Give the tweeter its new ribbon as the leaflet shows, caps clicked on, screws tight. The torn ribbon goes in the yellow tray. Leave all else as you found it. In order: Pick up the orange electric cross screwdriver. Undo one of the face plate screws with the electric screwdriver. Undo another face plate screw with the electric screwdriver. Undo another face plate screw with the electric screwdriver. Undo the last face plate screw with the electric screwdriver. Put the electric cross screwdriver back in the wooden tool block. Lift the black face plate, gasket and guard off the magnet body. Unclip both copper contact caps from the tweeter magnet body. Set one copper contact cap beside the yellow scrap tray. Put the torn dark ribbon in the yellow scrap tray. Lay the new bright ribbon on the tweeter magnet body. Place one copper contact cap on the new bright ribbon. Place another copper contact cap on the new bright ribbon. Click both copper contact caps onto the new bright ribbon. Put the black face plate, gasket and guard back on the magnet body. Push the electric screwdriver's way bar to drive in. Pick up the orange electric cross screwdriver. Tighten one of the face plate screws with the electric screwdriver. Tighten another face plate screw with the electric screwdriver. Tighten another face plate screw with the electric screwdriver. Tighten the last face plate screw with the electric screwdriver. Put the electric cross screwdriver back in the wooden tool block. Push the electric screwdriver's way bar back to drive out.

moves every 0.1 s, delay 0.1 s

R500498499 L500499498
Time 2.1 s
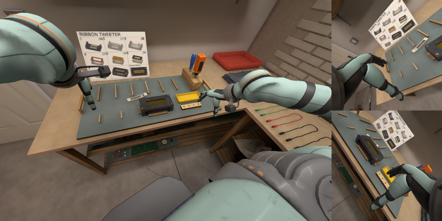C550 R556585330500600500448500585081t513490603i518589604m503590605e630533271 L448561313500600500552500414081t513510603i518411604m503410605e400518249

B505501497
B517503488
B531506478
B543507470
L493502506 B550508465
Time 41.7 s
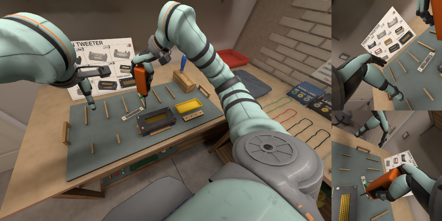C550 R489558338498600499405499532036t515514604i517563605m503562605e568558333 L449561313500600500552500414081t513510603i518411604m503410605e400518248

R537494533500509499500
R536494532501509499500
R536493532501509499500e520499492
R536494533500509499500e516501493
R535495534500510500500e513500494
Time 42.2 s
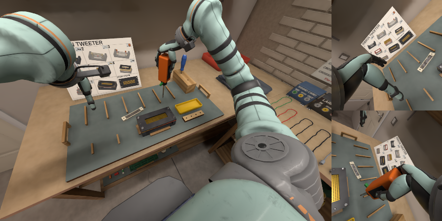C550 R511555358499600499413499549036t515514604i517563605m503562605e585558328 L449560313500600500552500414081t513510603i518411604m503410605e400518248

R533496535501510500500e510500495
R532496536501510499500e506499497
R531497537501511499500e501499500
R529498538501511499500e496500502
R529498539501511499500
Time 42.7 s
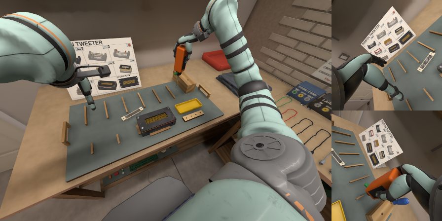C550 R529555379498600500424499565036t515514604i517563605m503562605e588558326 L449560313500600500552500414081t513510603i518411604m503410605e400518248

R528498539501511499500
R528499539501511500500
R528499538501511500500
R526499535501510499500
R522500531501509499500
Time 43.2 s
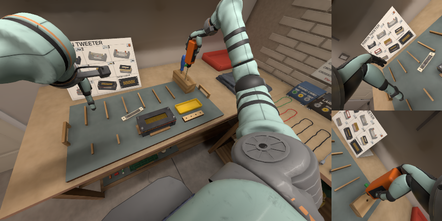C550 R543556399498600499437499578036t515514604i517563605m503562605e584555328 L449561313500600500552500414081t513510603i518411604m503410605e400518248

R513504519501506499500
R505508507
R501505500
R500500498501501500500
hold
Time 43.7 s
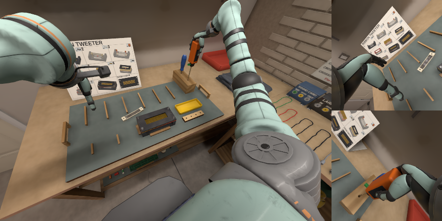C550 R548559407498600500443499582036t515514604i517563605m503562605e581554330 L449561313500600500552500414081t513510603i518411604m503410605e400518248

hold
hold
L499500498499501500500
L499501496497504502500
L498503494493508505500
L496506493490513507500
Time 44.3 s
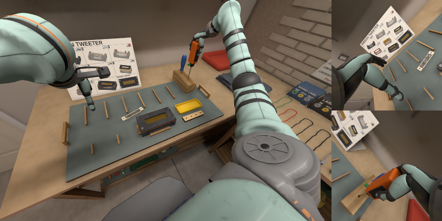C550 R548559407499600500443499582036t515514604i517563605m503562605e581554330 L448561312498600496548498412081t513510603i518411604m503410605e400518248

L494509492487518508500
L493511490483522509500
L492512488480526509500
L492512487478531509500e498518505
L491512487477536508500
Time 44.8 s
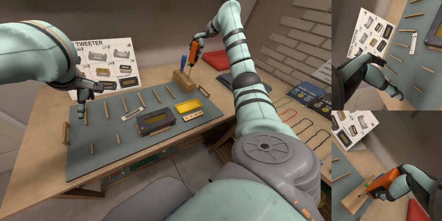C550 R548559407499600500443499582036t515514604i517563605m503562605e581554330 L445567307478594474517477404081t513510603i518411604m503410605e399522249

L490512487476540506500
L490512487476544503500
L490512489476547501500
L490512491477549498500
L491512494479551494500e501520504
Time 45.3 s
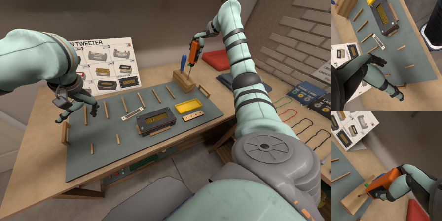C550 R548559407499600500443499582036t515514604i517563605m503562605e581554330 L438574301444576467453438437081t513510603i518411604m503410605e398533252

L493513496481551491500e502517504
L495514497484550489500e502518503
L497514497487548486500e502519502
L499513498489545484500e502518502
L501512499492541484500e503517502
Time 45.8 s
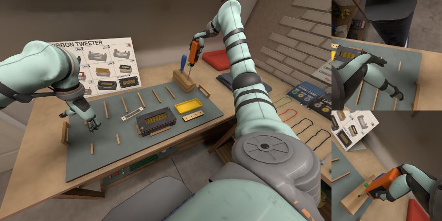C550 R548559407499600500443499582036t515514604i517563605m503562605e581554330 L435583301445583503422447533081t513510603i518411604m503410605e399545253

L502511499494537484500e503516502
L502510499496532484500e502513501
L503509499497527486500e502511501
L503506498499521489500e502509501
Rt503529491 L502504498500515491500e502507501
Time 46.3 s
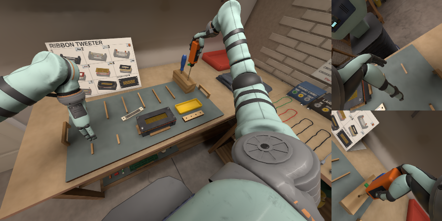C550 R548559407499600500443499582036t515514604i517563605m503562605e582554330 L437589302476595519444471577081t513510603i518411604m503410605e399551253

L501502498500509494500
L501499498500504498500
L500499498
hold
hold
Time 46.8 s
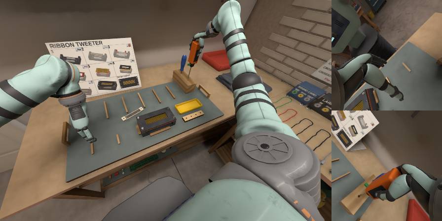C550 R548559407499600500443499582036t516514604i517563605m503562605e582554330 L439591302489597521454476586081t513510603i518411604m503410605e399553252

hold
hold
L499498498
L499497497
hold
hold
L500498498
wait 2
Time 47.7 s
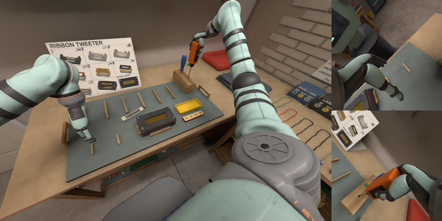C550 R548559407499600500443499582036t516514604i517563605m503562605e581554330 L439591301488597521454476586081t513510603i518411604m503410605e399553252

R500500497500498499500
R500503497500497499500
R499507498
R499508498
R500504497
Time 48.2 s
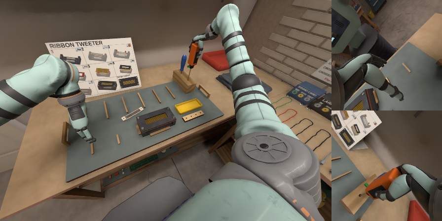C550 R548563407499600500441500581036t516514604i517563605m503562605e582556329 L439591301488597521454476586081t513510603i518411604m503410605e399553252

R500499497
Rt501529492
hold
R500499498
R500507498e496509500
R500516498
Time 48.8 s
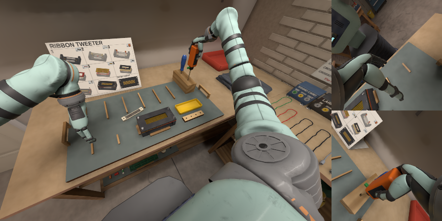C550 R549566407499600500441500581036t516514605i517563605m503562605e582558329 L439590301488597521454476585081t513510603i518411604m503410605e399553252

R499522498
R499522498
R500517498
R500510498t500523495i500485497m500492498
R499503497t500508499i500495499m500497499
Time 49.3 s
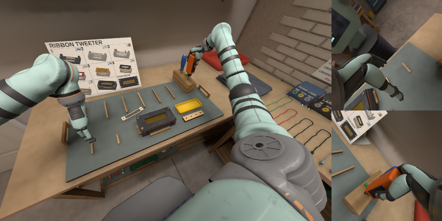C550 R548577407499600500441500581036t516514605i517563605m503562605e583565327 L439590301488597521454476586081t513510603i518411604m503410605e399552252

Rt500499500i500501500m500501500
R500497498t500499500i500501500
Rt500499500i500502500m500502500
Rt500499500i500502500m500502500
Rt500497500i500504500m500504500
Rt499496500i500505500m500505500
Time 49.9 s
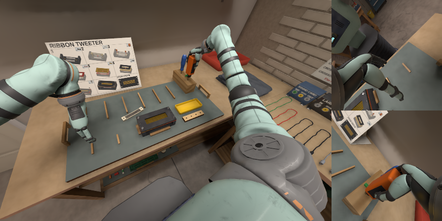C550 R548577407499600500441500581043t516511605i518567605m503566605e583565327 L439590301488597521454476585081t513510603i518411604m503410605e399552252

Rt498497500i500503500
Rt498499500i500501500
Rt498498500i500502500m501503500
hold
Rt499498500i500503500m500503500
Rt499497500i500503500m500504500
Ri500503500m500503500
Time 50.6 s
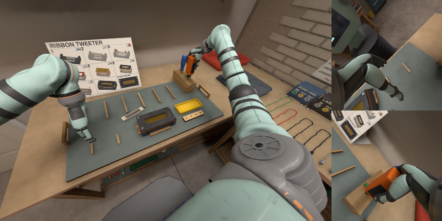C550 R548577407499600500441500581053t513506605i518572605m503572605e583565327 L439590301488597521454476586081t513510603i518411604m503410605e399552252

hold
Rt500496500i500503500m500503500
Ri500503500
hold
R499497498500503500500
R497495496500506500500
R490495492500505499500
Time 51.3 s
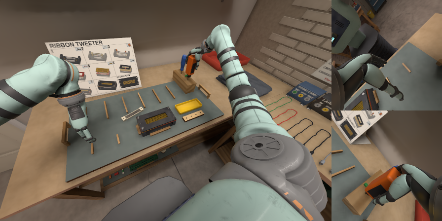C550 R548577407499600500443500582063t513501605i518577605m504577605e584565327 L439590301488597521454476586081t513510603i518411604m503410605e399552252

R482496487500503499500
R473497482
R467498477499500499500i500498500m500497500 L501499499t500498501i500502501m500503500
R468504469495499497500t500506500i500492500m500492500 L512500500502499501500t500492501i500508501m500508500e505498505
R471510462491497495500t500510500i500489500m500488500 L526501502505499502500t500489501i500511501m500512500e511498510
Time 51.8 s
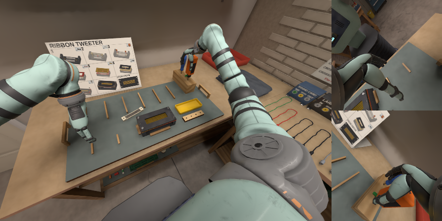C550 R535577398502600499447502585062t513501605i518576605m504575605e584567326 L440591302488597522454475585081t513509604i518412605m503412605e400552253

R474513458489496493500i500490500m500495500 L538503505507498504500t500487500i500512500m500512500e518504515
R476515456488497492500t500508500i500495500m500495500 L546504506508497505500t500489500i500511500m500512500
R476516456487497491500t500501500 L549505507508497504500t500488500i500511500m500512500
R475515456487496491500t501510499i500492499m500493499 L549504507509498504500t500494500i500502500m500502500
R474515456487496492500t500502500i500499500m500499500e487497506 L549504507509498505500t501481498i500510499m500505499
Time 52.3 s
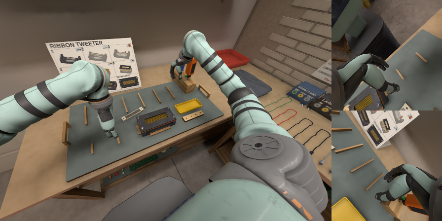C550 R522586375518596479445527579041t513512605i518565606m504565605e582566327 L462593306479592533453461579047t513491605i518431606m503431605e413554264

R474515456487497492500t500507498i500496499m500498499e484498507 L549504507509497504500t500497500i500504500m500504500
R475515456487497492500t500498500i500503500m500502500e482496508 L549505507509497504500t500492499i500507499m500505499
R476515457487496492500t500498500e481497507 L547505506509498504500t499504500i500499500m500502500
R480515463489497493500e481500506 L538506505508498503500i500499500
R485516470492498495500 L526509504506498502500
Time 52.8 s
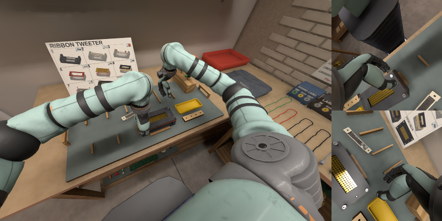C550 R510594353533586462446551567035t513516604i518563605m504564605e575564330 L486596311469584545454446570033t513482604i518437605m504435605e430555271

R491517481495499497500 L512514503
R497519490 L502517502
R501520494 L498519502
R502517496 L498517502
R502509497 L499509500e503512497
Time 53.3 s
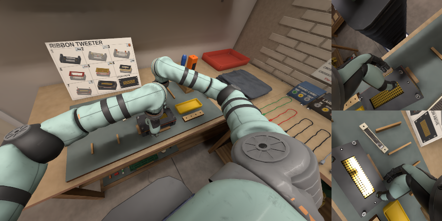C550 R507606344538581455448559562037t513515604i518564605m504564605e573570329 L492606314467581548454442567037t512485604i518436605m504435605e438562272

R501502498
hold
hold
R501500496 L497501502500501501500
R504501494e503506498 L496502505
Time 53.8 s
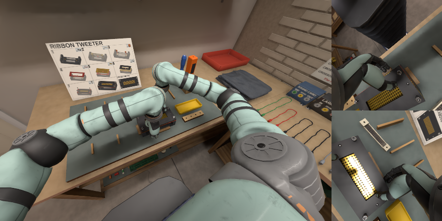C550 R507608344538581455448559562037t513515604i518564605m504564605e573571329 L492608314467581548454442567037t512485604i518436605m504435605e438564271

R505500493 L496500505
R505499492 L495499505
R503498494 L496498503
R502498495t500502500i500498500m500498500 L498498501t500498500i500502500m500502500
R500499498t500505499i500497500m500499500 Lt501496500i500503500m500501500
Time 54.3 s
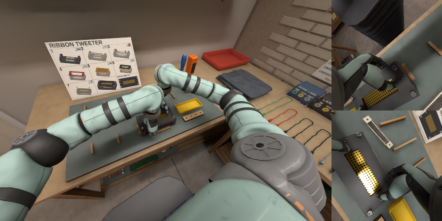C550 R510608340538581456448558562037t513515604i518565605m504564605e576571327 L490608317467581548455441567037t512485604i518436605m504435605e438564271

R499499500t501515497i500490498m500496499 L500499498t501485498i500509499m500504500
R499498500t502526492i499483496m500493498 L501499496t502474493i499517496m500508498
R498498500t504533485i499476492m500489496 Lt504466485i499524492m500512496
Ri499477492m500491497 L500499497t503472487i499521493m500508497
Rt504529487i500477492m500490497 Lt503475490m500509498
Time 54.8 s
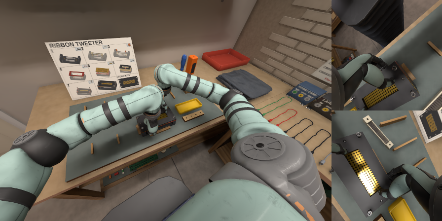C550 R509608341539580455448560561021t513525602i517559604m503559604e575571328 L490608317466580549455440567021t513475603i517441605m503441604e438564271

Rt500494502i501500501m500501502 L501499498499500499500t500508502i501500501m500499502
Ri501499501m500500502 Li501501501m500500502
Rt500493502 Lt500508502
L500498498t500506501i501502500
R499494498t500497501i500497500 L500494498t500502500m500500499
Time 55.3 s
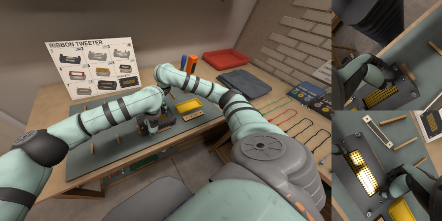C550 R509609341539581455448559562027t513519605i518560606m503558606e575571328 L491609316467581549455441567028t512482605i518440606m503441606e438564271

R499490498i500496500 L499491498t500498500i500502499m500500499
R500488499t500501500 L499489498i500503499
R500489499t500503499 L500489498t500497500
R500493498i499495499 L500492498t501497500m500501500
R500496498 Lt501496499i499504499
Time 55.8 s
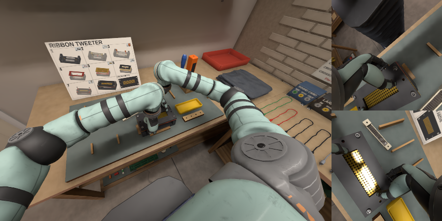C550 R509605341538581455448559562028t513519605i518560606m503558606e576569328 L491605316467581549455441567029t512482605i519440606m503441605e438561271

hold
hold
Ri500496499 Lm501501500
R499496499 L499497498t500497500
R497488500 L498489500i499504500
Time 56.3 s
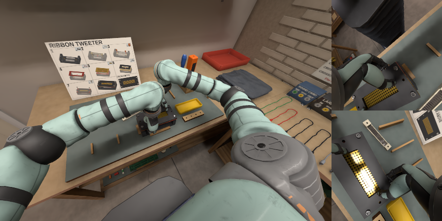C550 R509604341538581455448559562026t513520604i517558606m503558606e575568329 L490604316467581549455441567026t513480604i518441605m504442606e437561272

R494481503 L495482503
R483486512i500497499e478497506 L484486511500499500500i499505499m500501499
R472494522500499500500t500501501e464504506 L473494521
R465499527500498500500e456505506 L466499527500499499500m499501499
R463501528t500502500e453505504 L464501528500498500500i500505499
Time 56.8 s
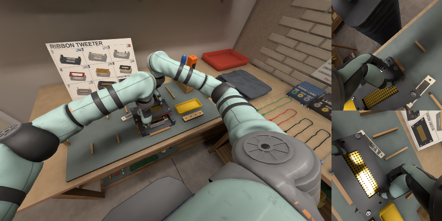C550 R498600351539580455447560560026t512520605i517558605m503558606e561567332 L480600326467581548454441566026t512480605i517441605m504442605e434559272

R463501529501498501500e450504501 L465501527500498500500
R463500529502498501500e447500497 L466500527501498500500i501505499m500501500
R464500527502498501500 L467500526t501497499
R466500525 L469500524501499500500
R473500519502499500500 L475500519i500505499
